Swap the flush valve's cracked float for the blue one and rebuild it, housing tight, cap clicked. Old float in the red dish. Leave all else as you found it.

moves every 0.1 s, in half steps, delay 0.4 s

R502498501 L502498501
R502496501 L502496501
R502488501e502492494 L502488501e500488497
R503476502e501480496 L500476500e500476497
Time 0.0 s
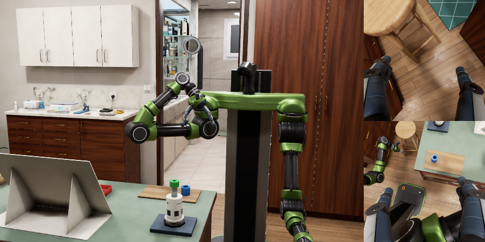C511 R520575649502587451400500494126t500425646i512574647m488574647e446587651 L598727521484585450436530571126t500575645i512426647m488426647e632674622

R502462504e502464497 L500462500e500460497
R502450504e501452496 L500448500e500450497
R502438504e502440494 L502436501e500444500
R502432501e502436494 L502430501e500442500
R502434501e503436492 L502434501e500442500
R502438501e502440494 L502438501e500442500
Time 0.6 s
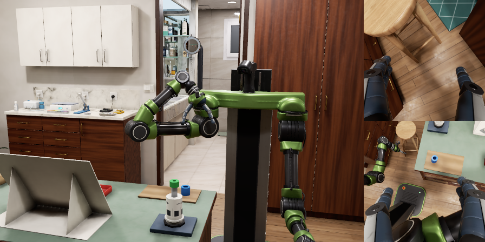C511 R520572649502587451400500494126t500425646i512574647m488574647e446584651 L598725521484585450436530571126t500575645i512426647m488426647e632672622

R503440502e502442494 L502440501e500442497
R503438502e502442494 L500440500e500442497
R503442502e502444494 L502442501e500442497
R502440501e502444494 L500440500e500442497
R502444501e502448494 L502442501e500442500
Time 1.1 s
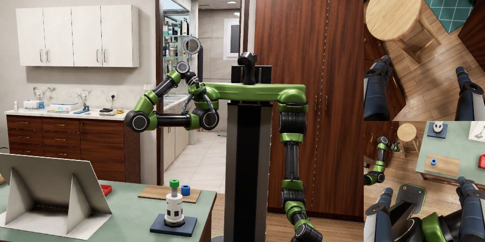C511 R520560649502587451400500494126t500425646i512574647m488574647e446572651 L598712521484585450436530571126t500575645i512426647m488426647e632661622

R502442501e502446494 L502440501e498442499
R503444502e502448494 L502444501e500442500
R503442502e502446494 L502442501e500442497
R502442504e502444494 L502442501e500442497
R502442504e502446494 L502442501e500442497
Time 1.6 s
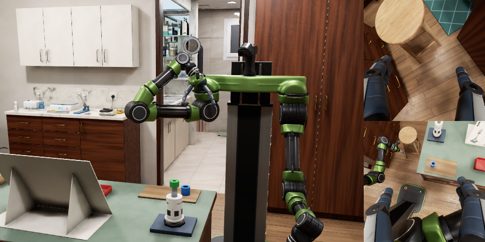C511 R520549649502587451400500495126t500425646i512574647m488574647e446561651 L598701521484585450436530571126t500575645i512426647m488426647e632650622

R500444503e502446494 L500444500e500442497
R502444501e502448494 L500444500e500442497
R502442501e502446494 L502442501e500442497
R503442502e502444494 L502440501e500442500
R503442502e502446494 L502442501e500442500
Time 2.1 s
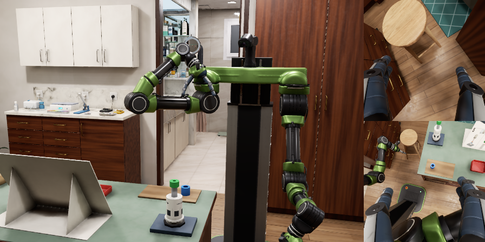C511 R520538649502587451400500494126t500425646i512574647m488574647e446550651 L598690521484585450436530571126t500575645i512426647m488426647e632639622

R503450502e502452494 L502450501e498442499
R503460502e502464494 L502460501e500446497
R503474502 L502474501e500462497
hold
hold
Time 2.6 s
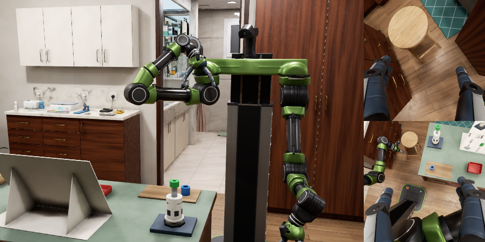C511 R520527649502587451400500494126t500425646i512574647m488574647e446539651 L598679521484585450436530571126t500575645i512426647m488426647e632628622

hold
hold
R500494503 L500494503
R500488503e502492494 L500488503e498488499
R500476503e502480494 L502476501e500476497
